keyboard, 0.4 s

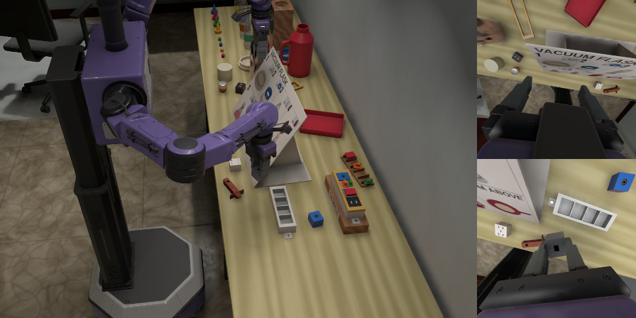R 66 1040 1117, 0 100 1, 58 1 -82, 34. L 75 868 1566, 0 100 0, 12 0 -99, 94. Base. Camera 1185, 0 67 75, 100 0 0

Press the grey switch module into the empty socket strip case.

R> d47 f24 s46 e16 x10
